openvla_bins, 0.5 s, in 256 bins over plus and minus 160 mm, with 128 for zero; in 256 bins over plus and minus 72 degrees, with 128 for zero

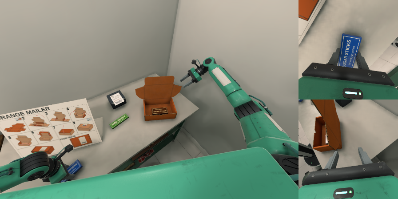R 263 -128 773, -70 53 49, -10 -74 66, 62. L -422 382 524, 0 66 75, 77 48 -42, 49. Base. Head -9 49. Camera 672, 0 -66 -75

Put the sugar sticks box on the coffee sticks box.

128 128 128 128 128 128 143 188 62 125 128 136 137 92 128 128 128 128 128
